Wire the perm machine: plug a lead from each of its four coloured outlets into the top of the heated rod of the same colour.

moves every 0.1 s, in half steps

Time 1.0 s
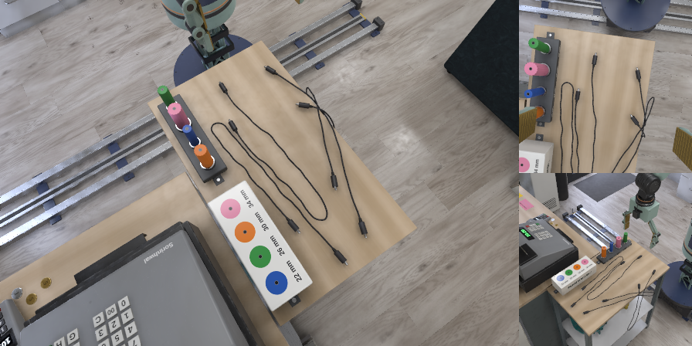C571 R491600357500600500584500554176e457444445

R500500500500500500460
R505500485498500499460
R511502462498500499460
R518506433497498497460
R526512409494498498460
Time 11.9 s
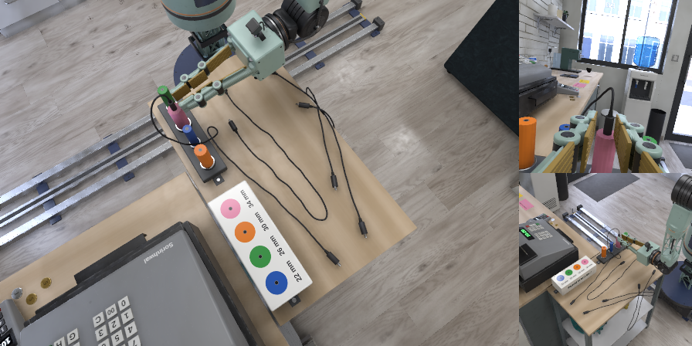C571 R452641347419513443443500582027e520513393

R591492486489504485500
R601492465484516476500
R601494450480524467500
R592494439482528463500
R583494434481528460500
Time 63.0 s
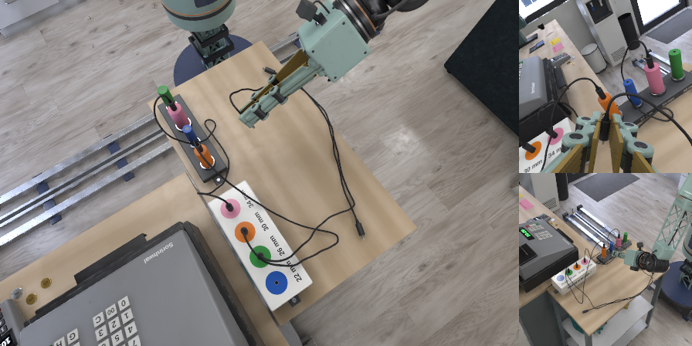C571 R487631330425554462490548587012e511486410

R431502520517474554500
R429504518518476552500
R423508516520478551500
R419512512521478549500
R420516505519482545500
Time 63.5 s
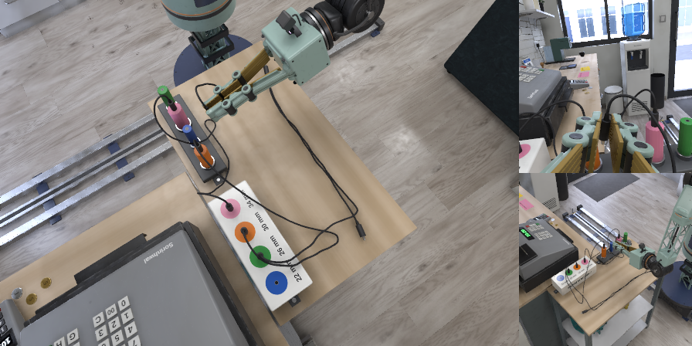C571 R468633334418526450454520586012e516497403

R426518497517486538500
R440518490513492527500
R455516488508498518500
R475510492
hold
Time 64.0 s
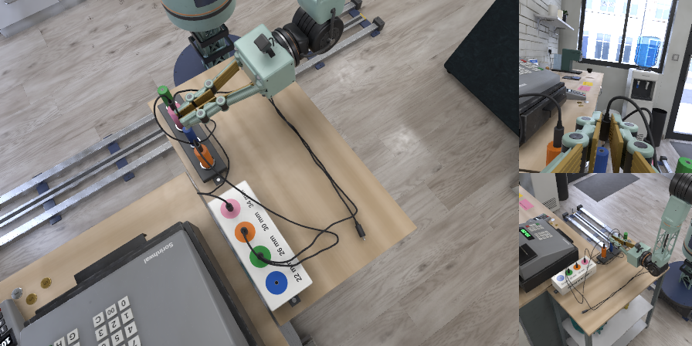C571 R454637332417513446446500584012e514509392

hold
hold
hold
hold
hold
R498508499
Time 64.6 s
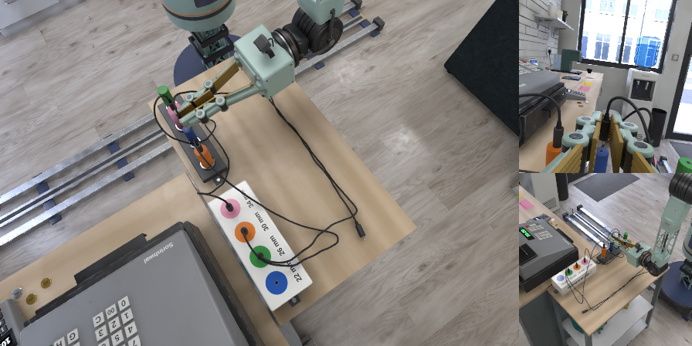C571 R454637332417514446446500584012e514508392

R500516497
R500520497
R500518500
R500518500
R498520499
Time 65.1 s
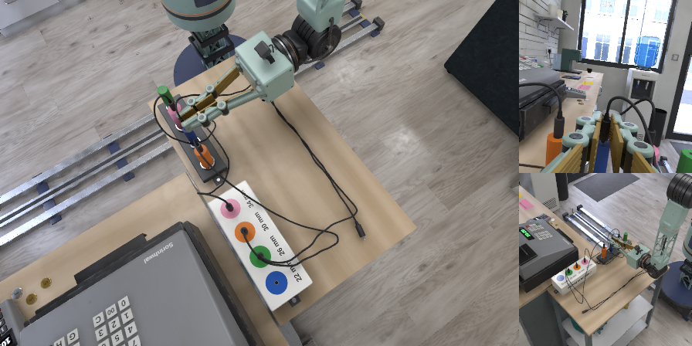C571 R454641332417513446446500584012e516513390

R501520498
R500518497
R500514497
hold
hold
R498506499
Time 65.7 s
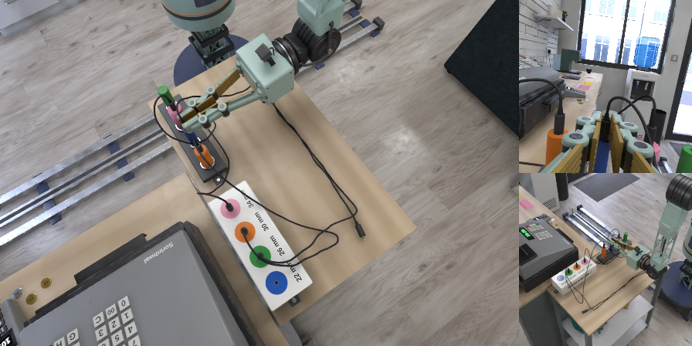C571 R454642332417512446446500584012e516515389

R498504499501498498514
R498502499
R500502497501500498500
hold
R500500500
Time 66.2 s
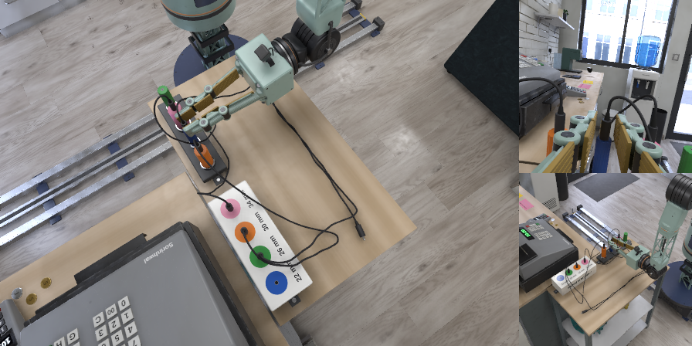C571 R454642331417513446446500584027e516514389

hold
hold
hold
R520498514502496501500
R541494529503492500500
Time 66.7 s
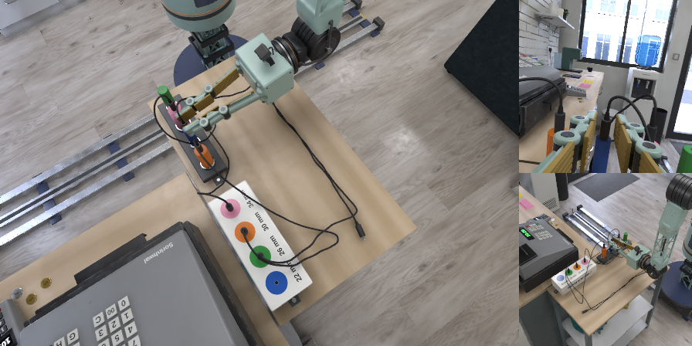C571 R455642332417513445445500583027e517514390

R562490545501500490500
R565488547498512477500
R564488545494526464500
R557488541494534455500
R551490536493536449500
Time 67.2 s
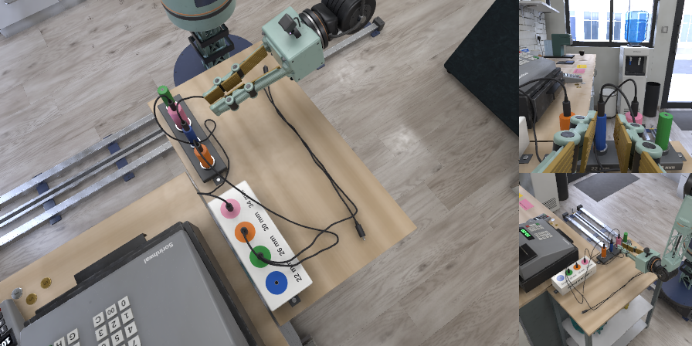C571 R469640343416526451453511587027e522500405

R545492533493536449500
R539492531493538449500
R538494530496538449500
R535494530496538449500
R534494531496540449500
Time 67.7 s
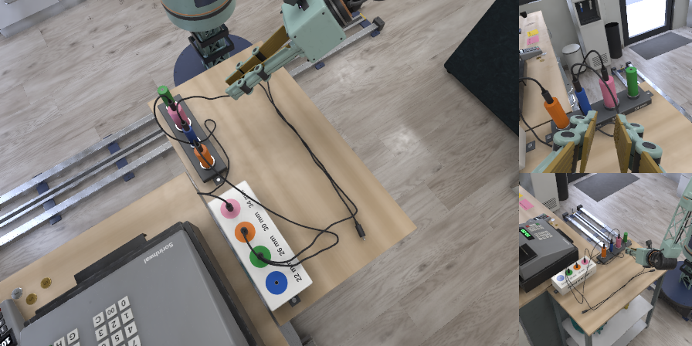C571 R481637353424561477495530595027e509481414

R532496530496540449500
R532496530496540449500
R532498533498542451500
R531500534499542452500
R531504537498544453500
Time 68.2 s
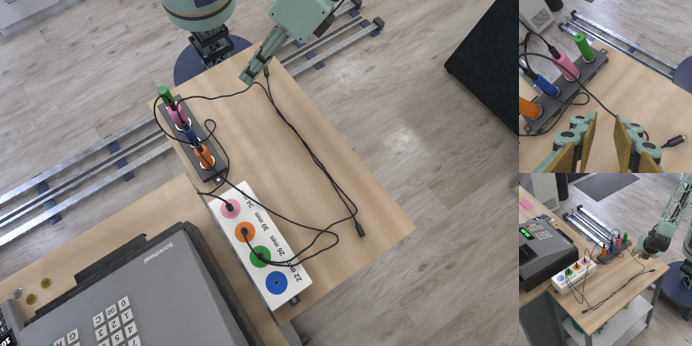C571 R489637361450587496539527588027e492467421

R531506540499546455500
R536512544499546455500
R536518547501546459500
R532526546502544464500
R526536538503540471500
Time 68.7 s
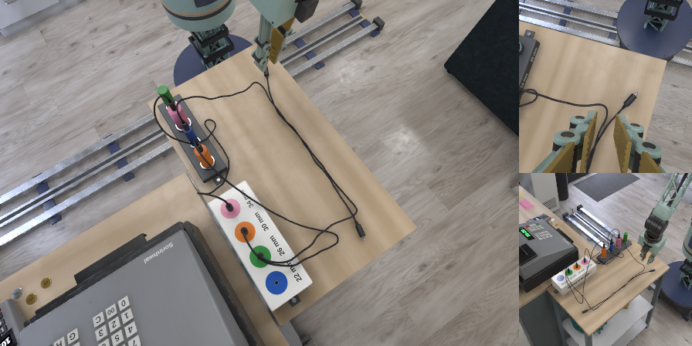C571 R498641373482598507576509565027e480460424

R515538523504532480500
R502534510505522488500
R499522502504512493500
hold
hold
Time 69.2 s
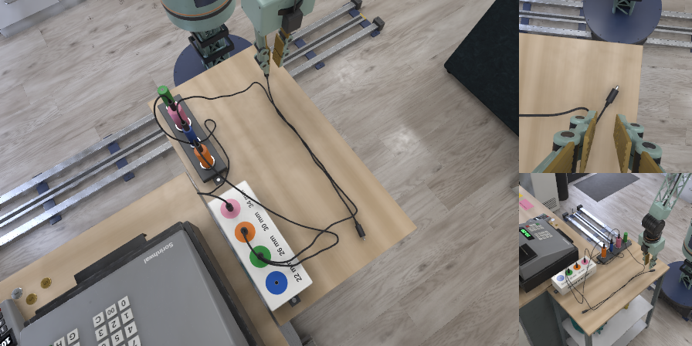C571 R500648376493599511586500551027e478462420

hold
R494516513500512500500
R488532526500524500500
R485544530500530500500
R488546526500534500500
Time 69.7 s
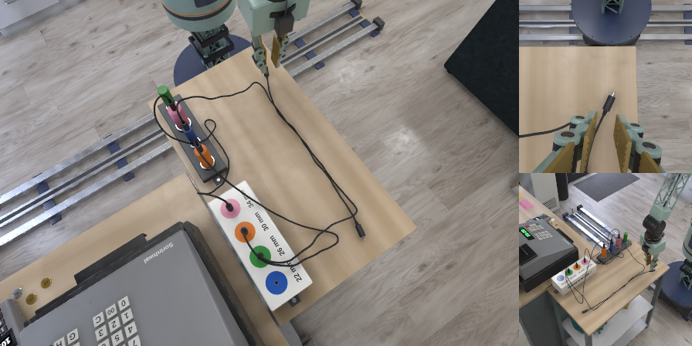C571 R498652379495599512591500541027e478464417

R492548519500536500500
R494548516501534498500
R497544510501526498500
R498540506500516500500
R499532502
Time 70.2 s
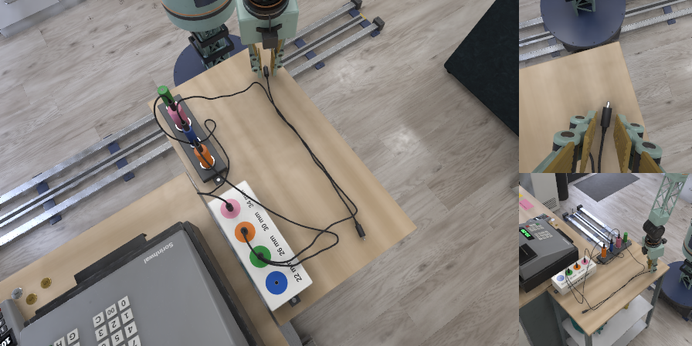C571 R496665384498599513599500514027e480470409

R499520502500502500500
R500510500
hold
hold
R500504500500500500490
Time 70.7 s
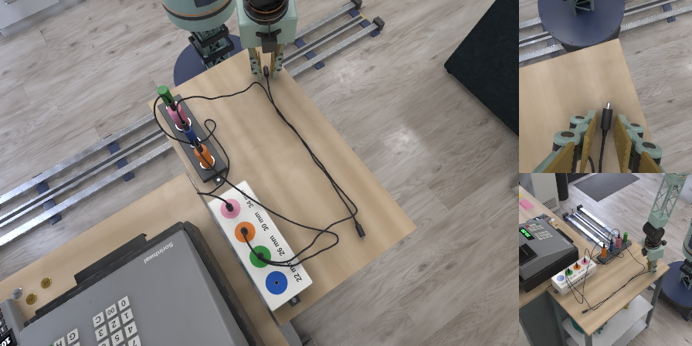C571 R496667384498599513599500513027e481472407

R500504500500500500490
R500504500500500500490
R501502498500500500481
hold
hold
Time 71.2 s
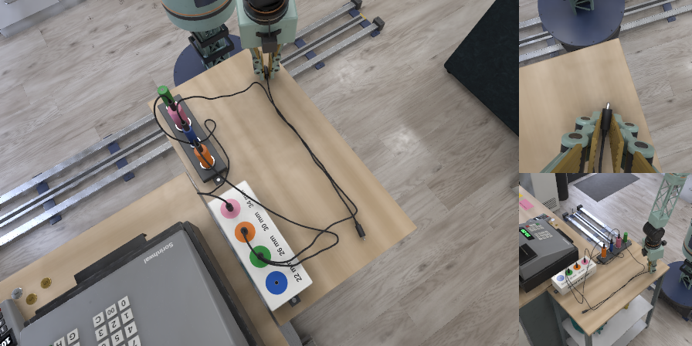C571 R496668384498599513599500513013e481472407

hold
hold
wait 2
R498484499497504497500
R497464500495512496500
R492448501494524492500
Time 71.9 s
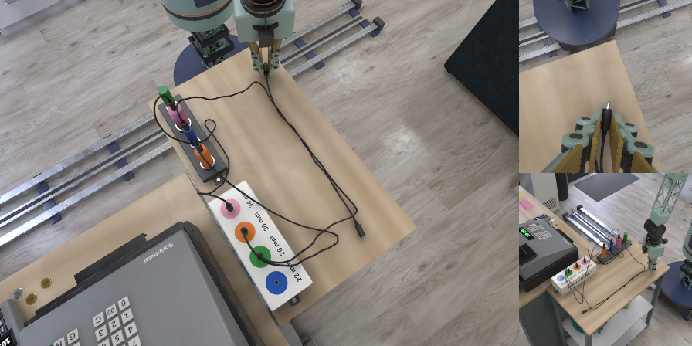C571 R496664384500599511600499509012e479469410

R489446498492536488500
R483444496492546485500
R480442496490552487500
R475444495489552488500
R472446492488552490500
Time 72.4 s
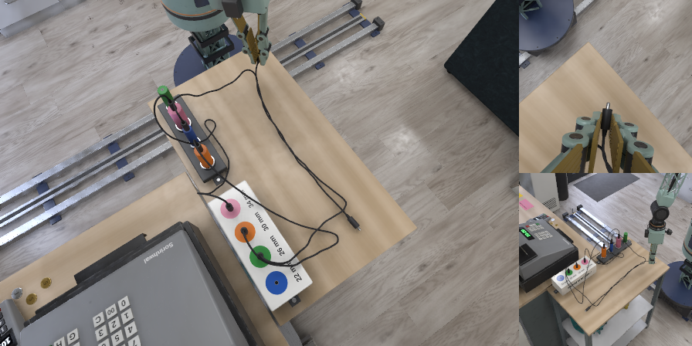C571 R491648383514599498593486466012e465456423

R468450491485552493500
R465454489483550496500
R462458486480550502500
R458462485478548505500
R453468484475546510500
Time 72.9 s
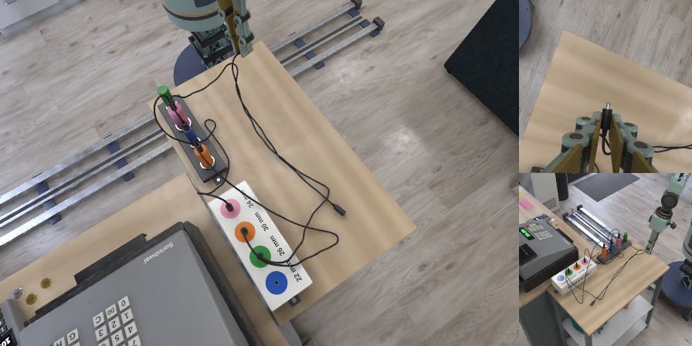C571 R481636379511596475569474432012e457446440

R447472481473544516500
R443476480474542525500
R440484480475540532500
R443486475475534539500
R444490473478530544500
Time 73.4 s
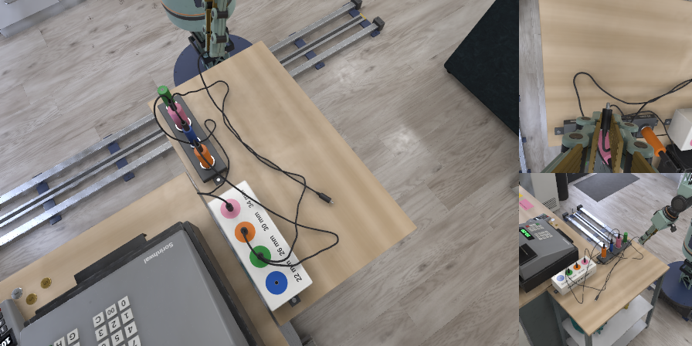C571 R466630373479587456550470419012e463445446

R448492471481526550500
R452498472483522554500
R457502474484518555500
R458506475486516554500
R460508476489514553500
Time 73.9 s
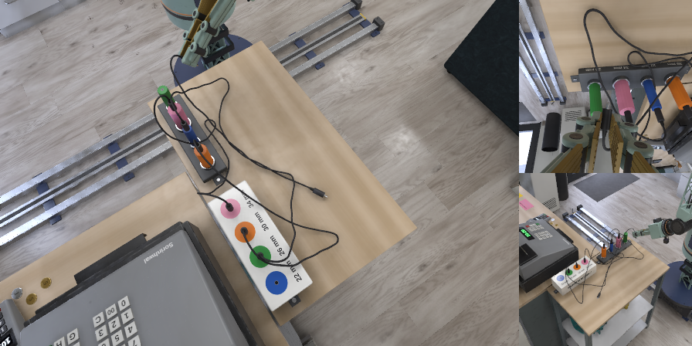C571 R453630367439564454545481413012e486459430

R463510476490512552500
R467512477492512549500
R467514477494510547500
R467518477495510546500
R466520479494510544500
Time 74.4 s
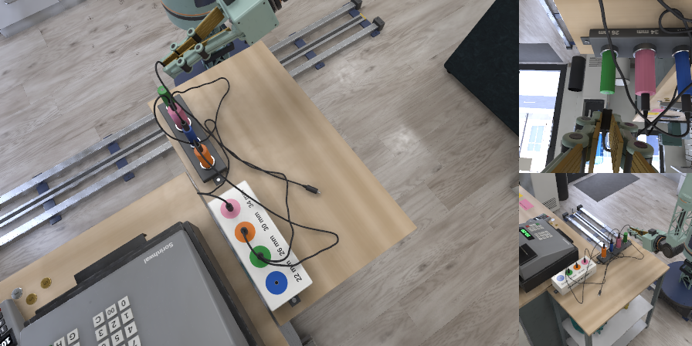C571 R444633361414533460540494409012e506485408

R466520479496508541500
R469520481497506531500
R475518484497504521500
R485510490498502511500
R495504496
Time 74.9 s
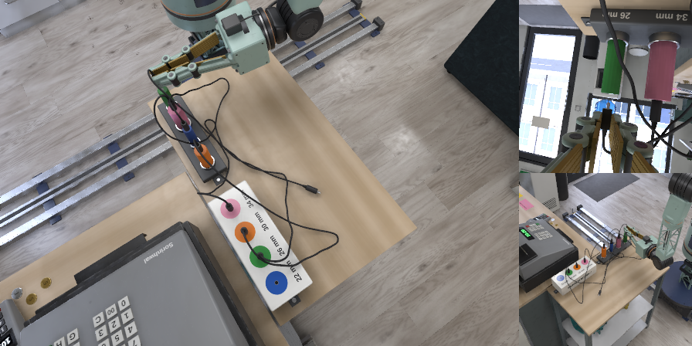C571 R437636358407513465535500406012e512507392

hold
hold
R501508498
R501516498
R501520498
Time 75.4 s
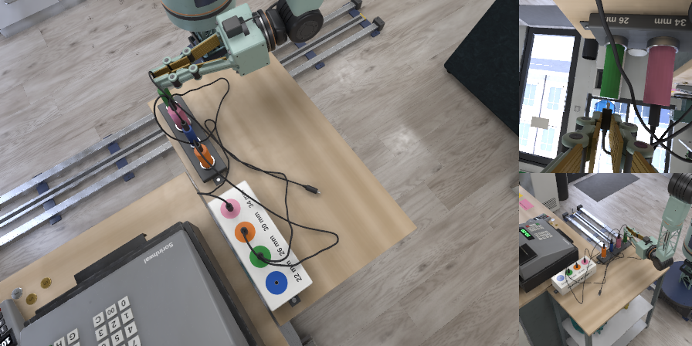C571 R437638358407513464536500407012e513508391

R500520500
R500520500
R500520500
R501516498
R501514498
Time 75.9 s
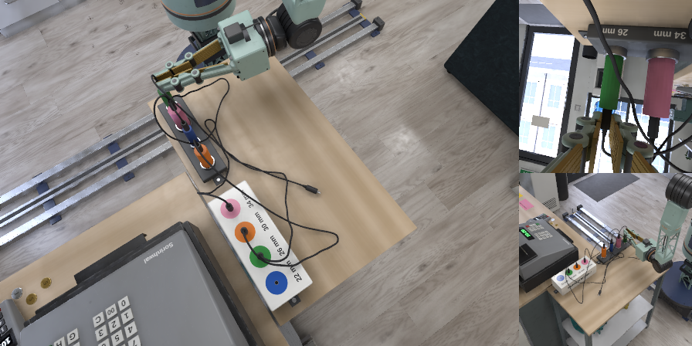C571 R437642358407512465536500407012e515513389

hold
hold
R500506500
R500502500500500497514
hold
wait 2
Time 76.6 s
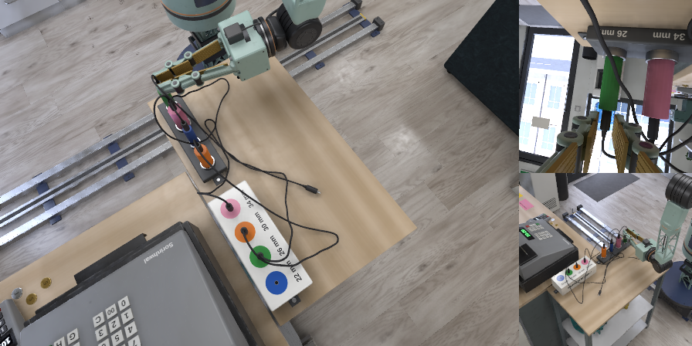C571 R437642358407512465536500407027e515513389

R500500500501500498500
hold
hold
hold
R522498505502494501500
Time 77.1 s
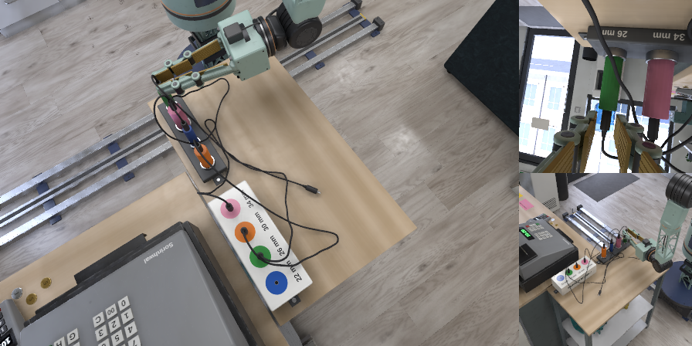C571 R438642358407513465536500407027e515513389

R546494513504488501500
R570490520510476501500
R579488518517466502500
R586486510524458500500
R588484502528454498500
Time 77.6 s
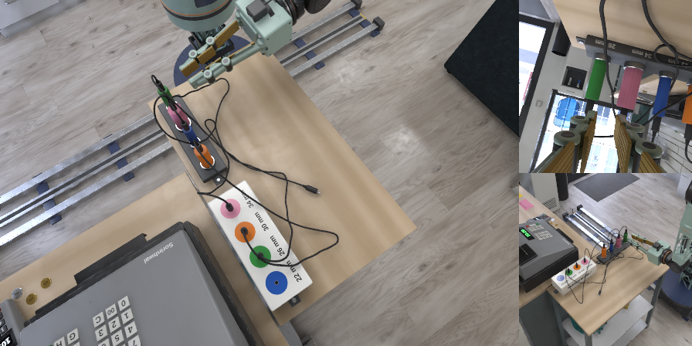C571 R457639362421519442560513421027e527507404

R586484492531454492500
R587486485532454488500
R585488475531456485500
R584488469533456483500
R584488461534456479500
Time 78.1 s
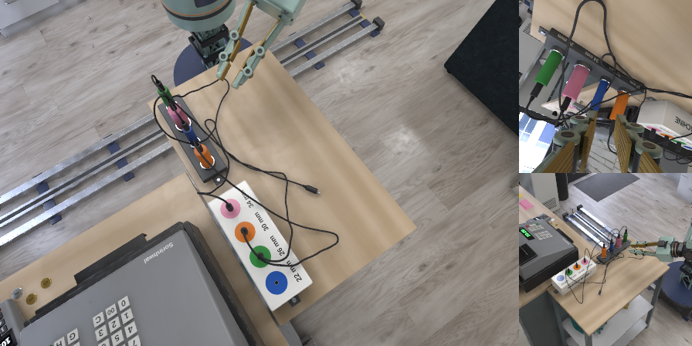C571 R479636356450543425587523456027e520484422

R580488456534454476500
R577490447534454476500
R575492443534454479500
R569492441534452482500
R566494438533450483500
